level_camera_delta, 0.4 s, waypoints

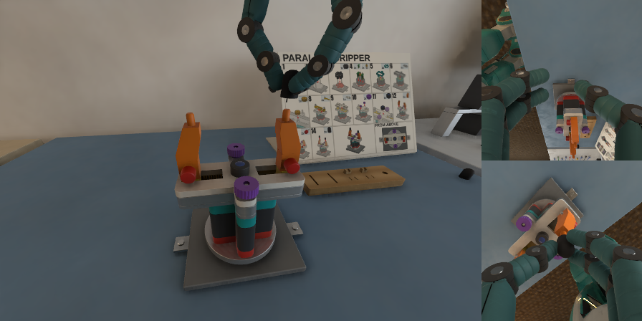R 47 14 190, 1 100 -5, 85 -3 -52, 7, tips 0 -12 145, 12 13 146, -12 13 147. L -287 25 101, 30 95 5, -9 -2 100, 26, tips 0 22 145, 12 -21 146, -12 -21 146. Base. Head -9 30. Camera 249, 0 51 86, 100 0 0

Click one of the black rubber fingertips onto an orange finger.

R499502499500499500493t500509496i500495498m500491497 L500500500500500500499t500500500i500500500m500500500 B500500500 E501500
